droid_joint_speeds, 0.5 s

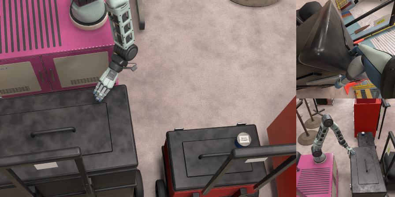R joints 72 25 3 142 73 -55 -38, 273 -534 690, -45 -11 -89, -40 -86 31, 81, tips 7 -10 102, 12 96 101, -1 95 102, -11 83 102, -23 83 88. Camera 234 -1351 2420, 12 40 -91, 98 -18 5

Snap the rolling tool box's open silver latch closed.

[0.00, -0.03, -0.01, -0.01, 0.03, 0.02, -0.05, 0.03, 0.000, 0.000, 0.000, 0.003, 0.011, -0.005, 0.000, -0.010, -0.001, 0.000, -0.024, 0.002, 0.000, 0.000, 0.000]
